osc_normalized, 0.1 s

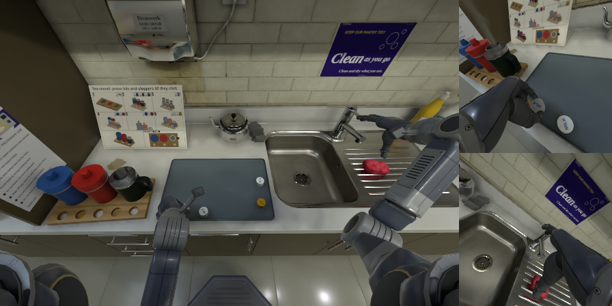R 540 -485 223, 21 0 -98, 98 1 21, 96, tips -12 -11 117, 26 138 102, 4 140 113, -16 134 108, -36 121 88. L 370 162 55, 27 -21 -94, -63 -77 0, 14, tips 15 -27 124, 16 -69 125, 6 -43 66, -10 -40 59, -21 -39 53. Base. Head 0 49. Camera 111 -2 651, 66 0 -75, 0 -100 0

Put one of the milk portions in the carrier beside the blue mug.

[0.000, 0.000, 0.000, 0.000, 0.000, 0.000, -1.00, 0.000, 0.000, 0.000, 0.000, 0.000, 0.000, 0.000, 0.000, 0.000, 0.000, 0.000, 0.000, 0.000, 0.000, 0.000, -0.006, 0.099, 0.074, 0.001, -0.001, 0.037, 1.00, 0.000, 0.000, 0.000, 0.000, 0.000, 0.000, 0.000, 0.000, 0.000, 0.000, 0.000, 0.000, 0.000, 0.000, 0.000, 0.000, 0.000, 0.000, 0.000, 0.000]
